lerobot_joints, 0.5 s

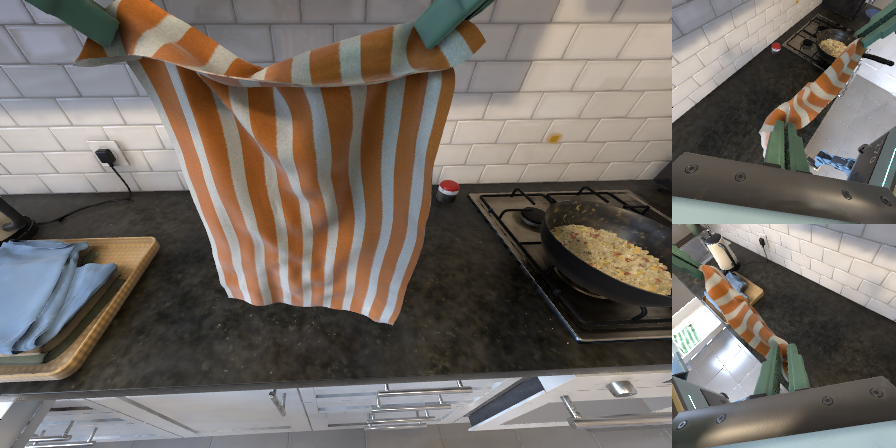R joints 127 36 -50 110 105 -91 32, 370 -75 1400, 40 58 -71, 82 -58 -1, 10. L joints 139 56 -67 110 121 -83 7, 373 175 1401, 39 -59 -70, -87 -49 -8, 3. Torso joints 481. Base. Head 0 42. Camera 143 0 1410, 74 0 -67, 0 -100 0
{"right_j1.pos": 127.2, "right_j2.pos": 35.8, "right_j3.pos": -50.0, "right_j4.pos": 110.5, "right_j5.pos": 105.2, "right_j6.pos": -90.6, "right_j7.pos": 32.5, "right_grip.pos": 9, "left_j1.pos": 139.5, "left_j2.pos": 56.4, "left_j3.pos": -67.1, "left_j4.pos": 109.9, "left_j5.pos": 121.2, "left_j6.pos": -82.8, "left_j7.pos": 6.7, "left_grip.pos": 2, "t1.pos": 481.4, "forward.pos": 0.0, "left.pos": 0.0, "turn_left.pos": 0.0, "pan.pos": 0.0, "tilt.pos": 41.9}

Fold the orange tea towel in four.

{"right_j1.pos": 125.1, "right_j2.pos": 37.2, "right_j3.pos": -50.0, "right_j4.pos": 114.3, "right_j5.pos": 104.2, "right_j6.pos": -89.1, "right_j7.pos": 33.6, "right_grip.pos": 5, "left_j1.pos": 137.6, "left_j2.pos": 58.8, "left_j3.pos": -66.8, "left_j4.pos": 114.1, "left_j5.pos": 120.1, "left_j6.pos": -80.5, "left_j7.pos": 7.1, "left_grip.pos": 0, "t1.pos": 481.4, "forward.pos": 0.0, "left.pos": 0.0, "turn_left.pos": 0.0, "pan.pos": 0.0, "tilt.pos": 41.9}
